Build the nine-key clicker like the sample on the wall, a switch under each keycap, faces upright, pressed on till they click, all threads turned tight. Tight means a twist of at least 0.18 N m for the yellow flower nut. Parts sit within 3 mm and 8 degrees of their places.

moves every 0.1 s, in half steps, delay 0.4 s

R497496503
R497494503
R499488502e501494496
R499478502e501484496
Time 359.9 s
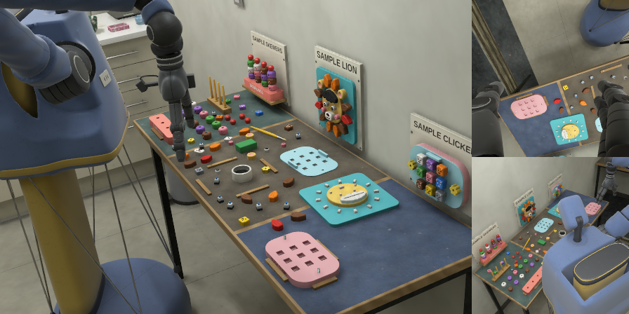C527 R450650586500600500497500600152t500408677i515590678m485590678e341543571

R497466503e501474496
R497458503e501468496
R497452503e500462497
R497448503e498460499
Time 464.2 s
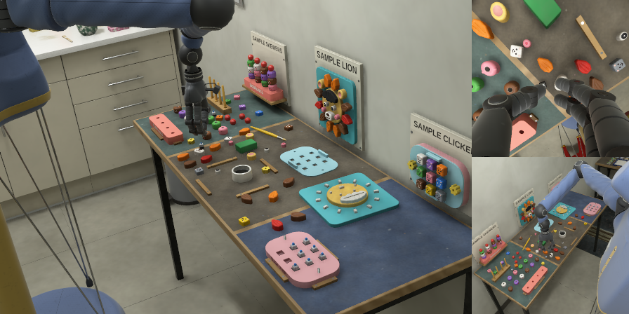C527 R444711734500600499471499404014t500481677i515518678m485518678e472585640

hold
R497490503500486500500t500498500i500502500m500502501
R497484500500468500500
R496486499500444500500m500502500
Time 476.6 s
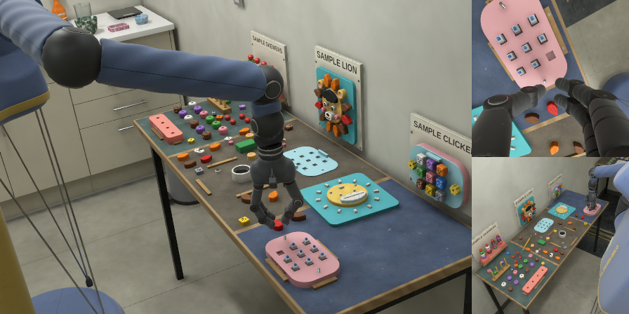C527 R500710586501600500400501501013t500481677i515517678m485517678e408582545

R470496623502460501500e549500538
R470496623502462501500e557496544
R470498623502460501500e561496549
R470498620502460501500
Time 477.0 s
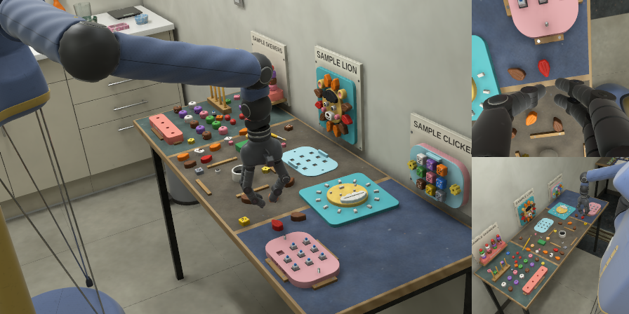C527 R494710613500600499404500471013t500481677i515517678m485517678e417581550

R470496620502462501500
R469496621502462501500
R469496624503460500500
R471496621501460498500
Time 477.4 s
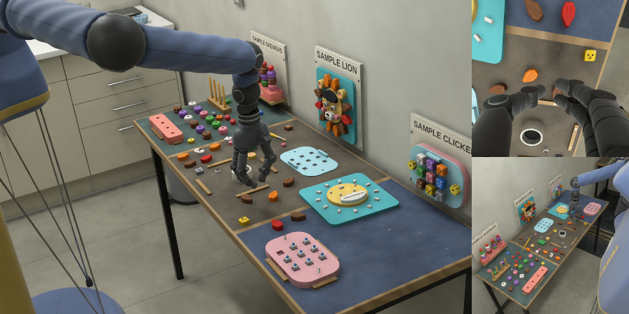C527 R489710637500600499416500446013t500481677i515517678m485517678e426580558

R470496620500460500500
R470496623502460501500e566494590
R471496621502462501500
R471494621500462500500
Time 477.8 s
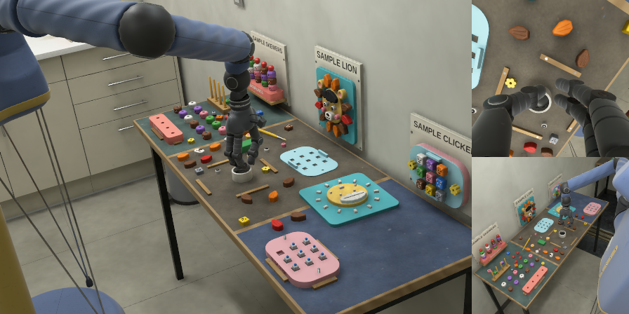C527 R482710667501600500439500421013t500481677i515517678m485517678e444580577

R467498620500460500500
R469498621502460501500e550500607
R470496623502460501500e546496615
R471494621501462498500e539500614
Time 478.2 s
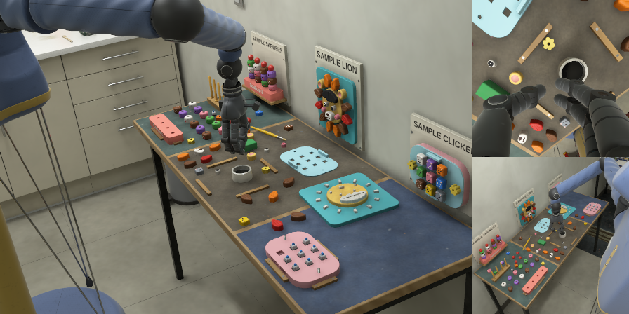C527 R477710691500600499461500408013t500481677i515517678m485517678e455579593

R471496621501462498500e533500615
R471498621502460501500e528500618
R470496620502460501500
R469496621500460500500
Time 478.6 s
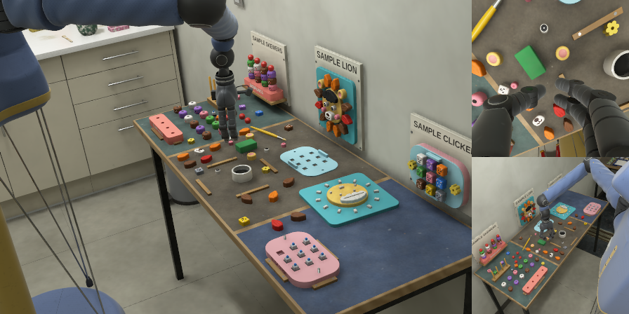C527 R470710722500600499495499400013t500481677i515517678m485517678e469578625

R470496623501460498500
R471498621503460500500e504500622
R470496623503460500500
R470496623501460498500
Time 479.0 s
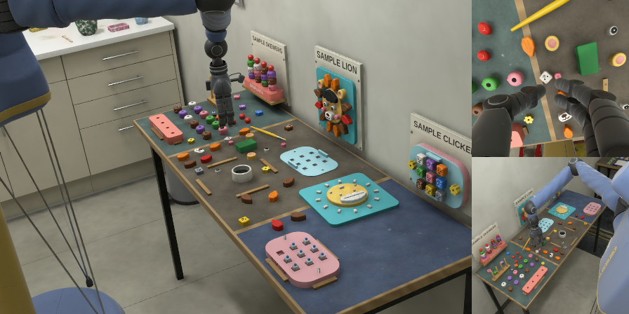C527 R464710745500600499522500402013t500481677i515517678m485517678e473578645

R471498621501462498500
R471496621501462498500
R472496614501462498500
R472496604502466501500e474498602
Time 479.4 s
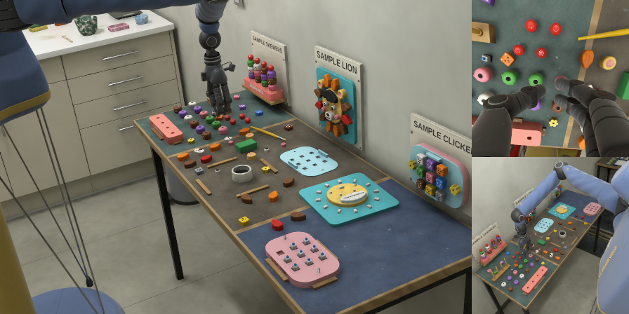C527 R457710776500600499554500416013t500481677i515517678m485517678e473578680

R479504576502476501500
R488510547501486498500
R495508519501494498500
hold
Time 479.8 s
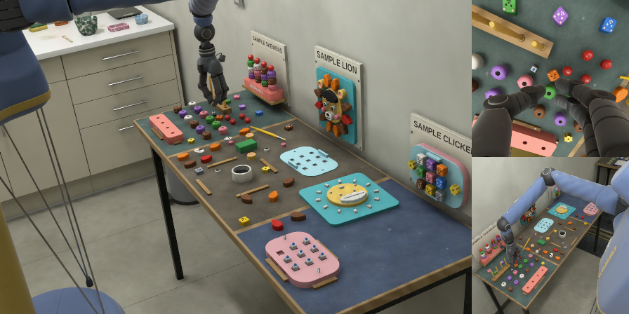C527 R452710801499600499575500434013t500481677i515517678m485517678e468578706

hold
R497496500501500498500
hold
R496500499t500498500i500503500m500502500
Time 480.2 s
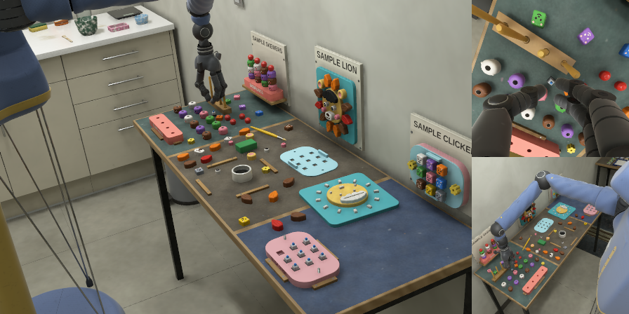C527 R450712808500600499580500439013t500481677i515517678m485517678e466578712

R494518498500498500500
R491538498500496500500
R491548498500496500500
R494546498
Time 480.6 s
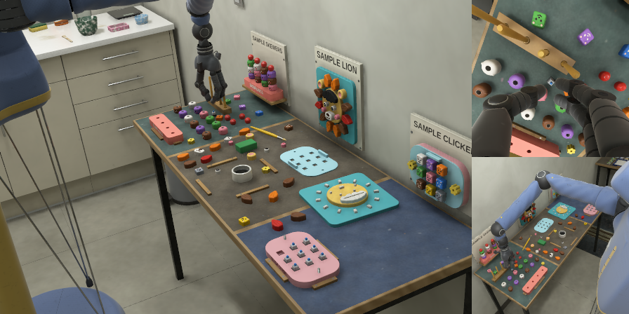C527 R450712808500600500580500440014t500481677i515518678m485518678e466578712

R496532499
R496520499
R497510500
R497506500
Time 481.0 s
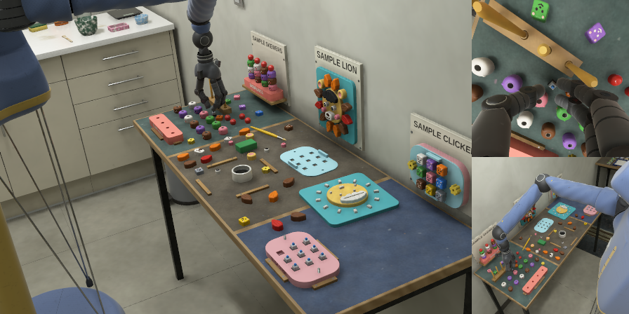C527 R449722807500600500581500441017t500479677i515520678m485519678e465584714

hold
Ri500500501
hold
Ri500501501
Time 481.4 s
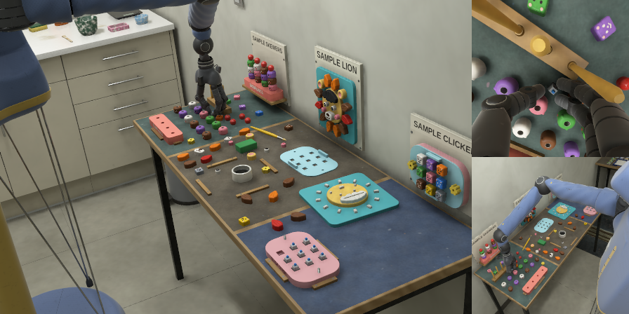C527 R449726807500600500581500441017t500479677i515519677m485519678e465587714

Rt500505500i500497501m500496500
Ri500496500m500495500
Rt500505500i500495500m500495500
Rt500505500i500494500m500495500
Rt500505500m500495500
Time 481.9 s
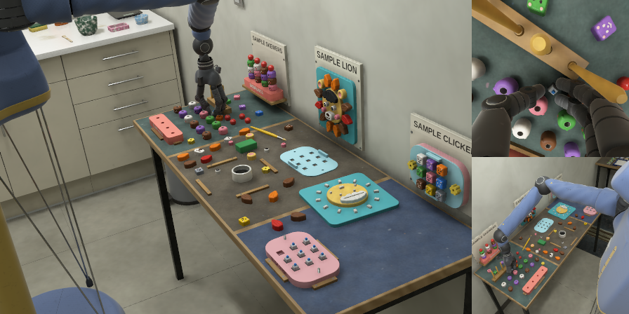C527 R449726807500600500581500441017t500479677i515518678m485519678e465587714

Rt500503500i500494500m500495500
Rt500503499i500498499m500498499
Rt500506497i500496498m500497498
Rt500509496i500494497m500495497
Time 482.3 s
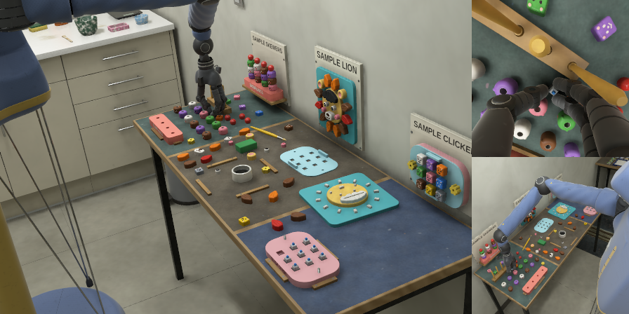C527 R449726807500600500581500441004t500486677i515513679m485513678e465587714

Rt500508496
Rt500508497i500493497m500493498
R497490500
R498480499
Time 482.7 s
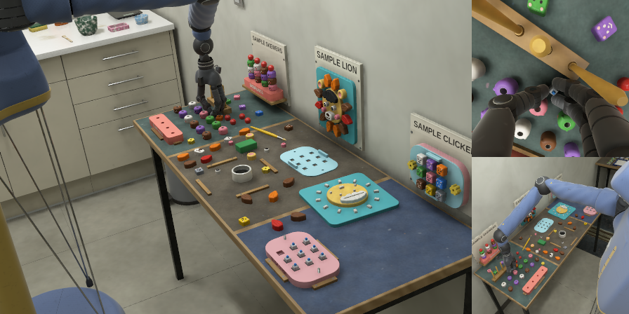C527 R449726807500600500581500441002t500487677i515512678m485512678e465587714

R498464499
R497452500
R497440500
R498434499
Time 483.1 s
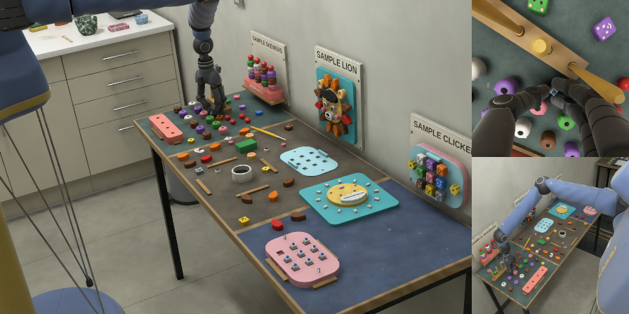C527 R449724807500600500581500441001t500487677i515511678m485512678e465586714

R499430502
R497436497
R501458483500506500500
R504490460500514500500
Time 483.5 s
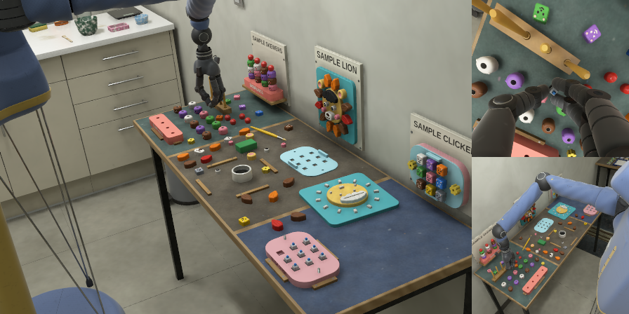C527 R449714807500600500581500441001t500487677i515511678m485512678e466581712

R515522422500528500500
R523540390499538502500e524524406
R525530374499544502500
R522508374500546500500
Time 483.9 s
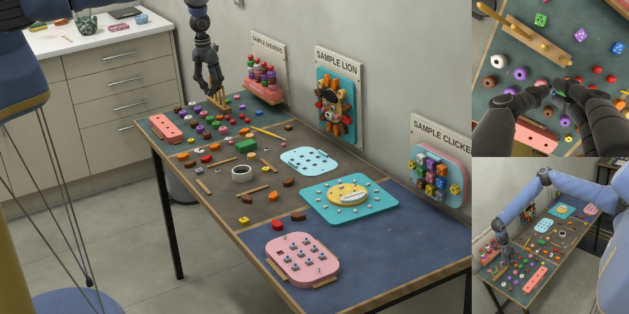C527 R450704803500600500578500437001t500487677i515511678m485512678e468574705

R523498377500544500500
R523496377498544499500
R524498375497546500500e501502378
R524498375499544502500e495500380
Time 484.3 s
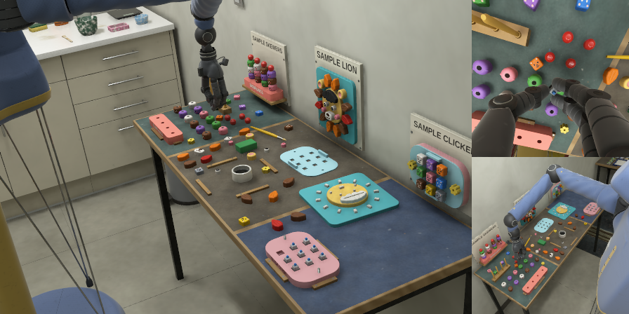C527 R455710781500600500558500418001t500487677i515511678m485512678e472577688

R525498374500544500500
R524496378500544500500
R523500377497544500500
R526496376497544500500
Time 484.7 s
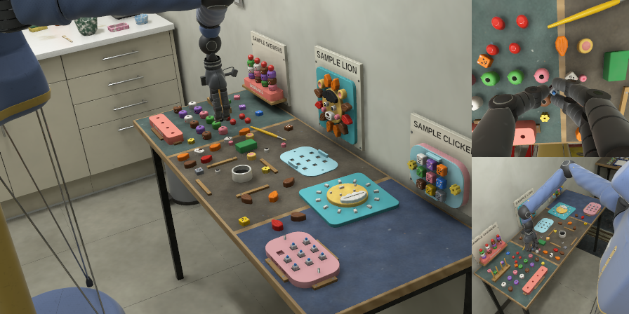C527 R461710753500600500527500404001t500487677i515511678m485512678e474578660

R524496375500544500500
R524496378500544500500
R524498375497546500500
R524498378497544500500
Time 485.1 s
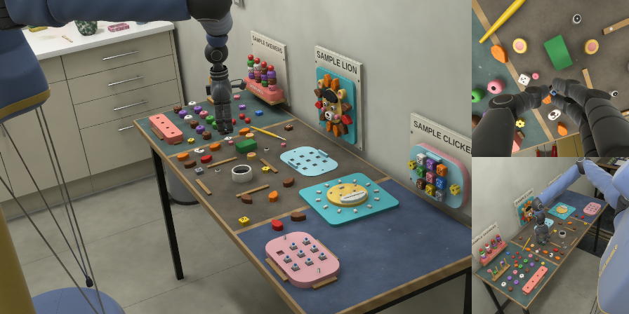C527 R468710722500600500489500401001t500487677i515511678m485512678e468579623

R526498376498544499500
R526496376500544500500
R524496375500544500500
R524496375498544499500
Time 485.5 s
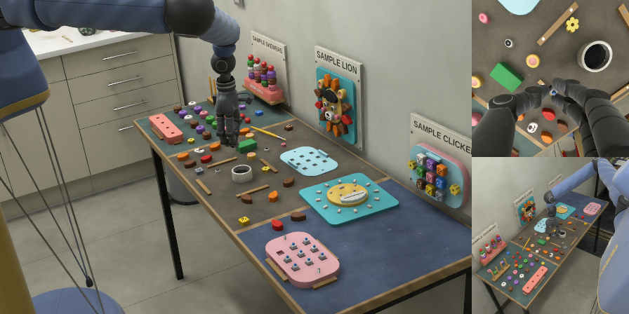C527 R473710697500600500459500409001t500487677i515511678m485512678e461580603

R523498377498544499500e433504417
R524498378498544499500e431506426
R526496376498544499500e433504433
R526496376498546499500e434506441
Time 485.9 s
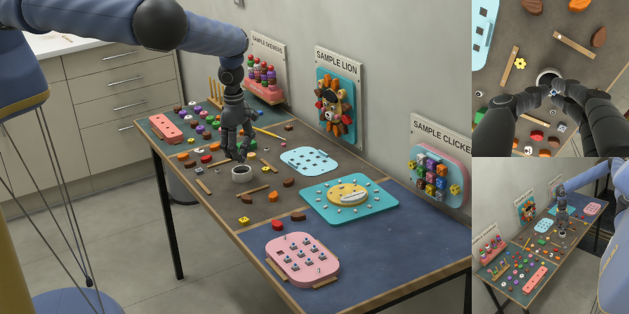C527 R479710670500600500431500428001t500487677i515511678m485512678e446579580

R526496376500546500500
R526496376500544500500
R524498372497544500500
R526496376498544499500e457502468
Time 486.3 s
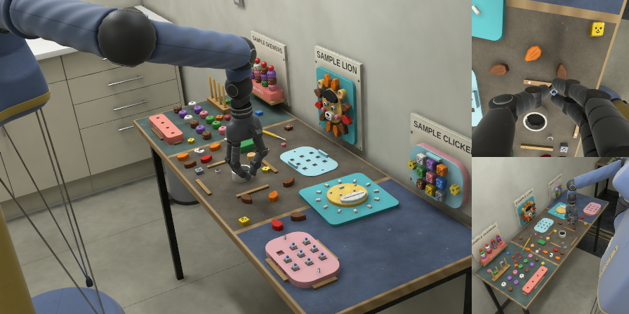C527 R486710642500600500411500455001t500487677i515511678m485512678e431580562

R526498376498544499500e457506470
R526496376498544499500e463506475
R524496378498544499500e471502482
R524496375498544499500e480504486
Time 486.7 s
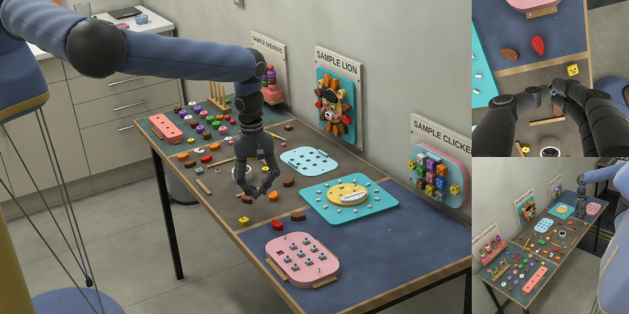C527 R491710614499600500401499488001t500487677i515511678m485512678e417580551

R525496381498542499500e486506491
R522498394497538500500e496504499
R513498423497528500500
R508500455498518499500
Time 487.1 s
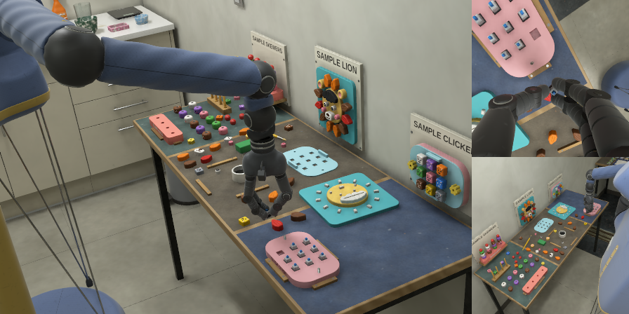C527 R498710583499600501404499526001t500487677i515511678m485512678e406581544

R502498481
R500496497
hold
R497498503498500499500
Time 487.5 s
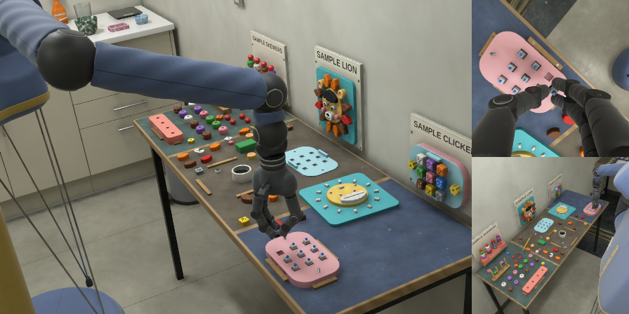C527 R502711565499600501412499547001t500487677i515511678m485512678e404582542

hold
hold
R499512502500498500500
R500530500500496500500
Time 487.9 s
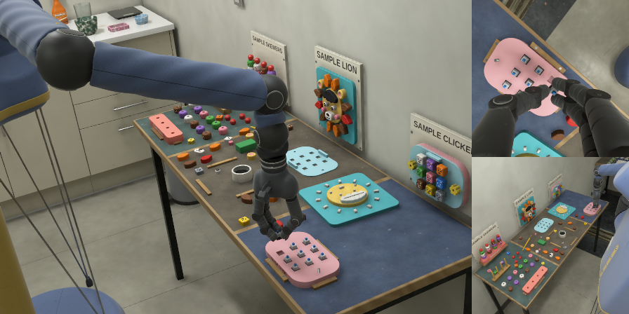C527 R502711564500600500412500548001t500487677i515511678m485512678e404582542

R500536500
R498534499500498500500e521508515
R496524499
R497514500
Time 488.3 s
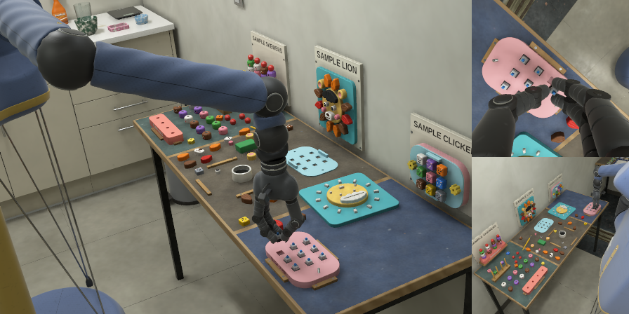C527 R503714564499600500412499547001t500487677i515511678m485512678e406582543

R496510499
R496506502
Ri500495498m500493497
R497500500
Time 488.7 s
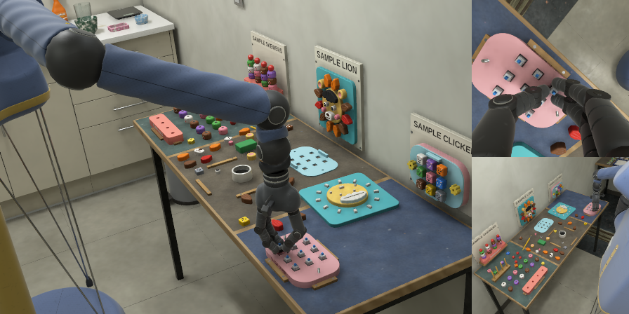C527 R503721564499600500411499546001t500487677i515511678m485512678e408583545

hold
hold
Rt500506498i500495499m500495498
Rt500502499i500498499m500498499
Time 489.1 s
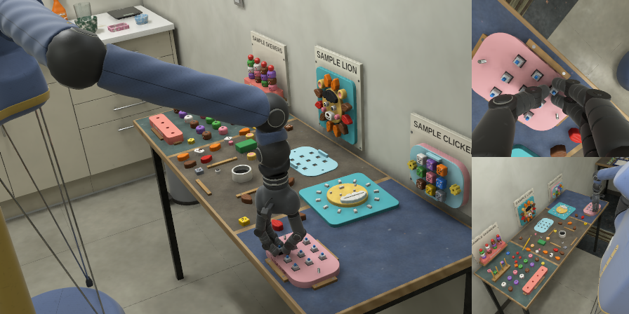C527 R503722564499600500411499546001t500488677i515511678m485512678e409583545

Rt500499500i500501500m500501500
Rt500498500i500502500m500502500
R497498500t500496500i500503500m500503500
Rt500495500i500505500m500504500
Rt500494500i500505500m500505500
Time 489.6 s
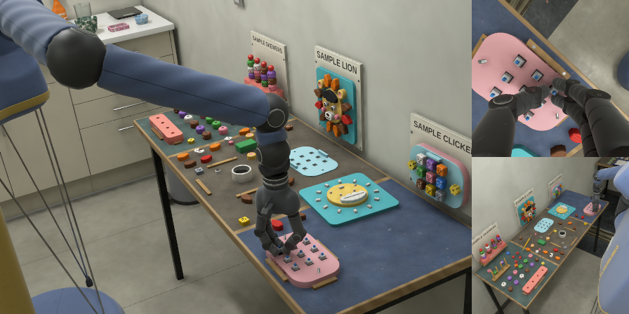C527 R503722564500600500411500546002t500488676i515512678m485513678e409583545

Rt500494501i500505500
Rm500504500
Rm500502500
R497496500t500497501i500499500m500499500
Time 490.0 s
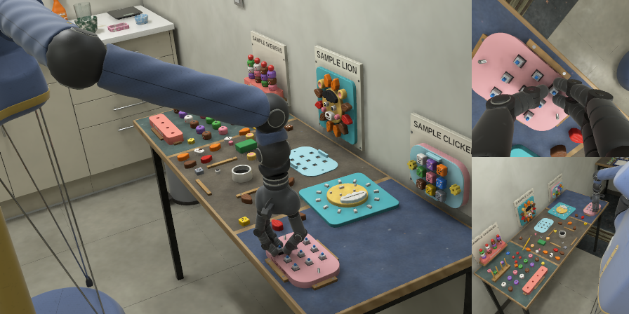C527 R503722564499600500411499546007t500485676i515514678m485515678e409583545

R497488500
R499478502
R497466503t500501500
R496454502t500502500
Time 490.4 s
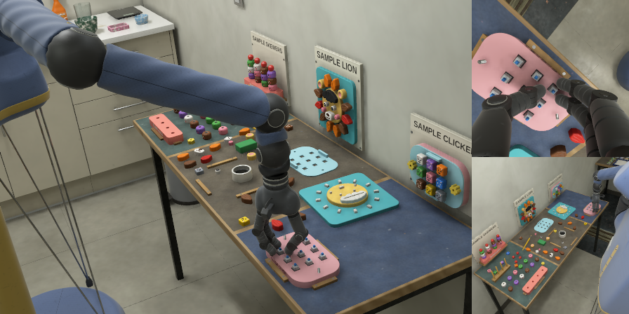C527 R503722564499600500411499546016t500480677i515519678m485519678e408583545

R496448502e491504495
R497448500
R499466502
R497488500
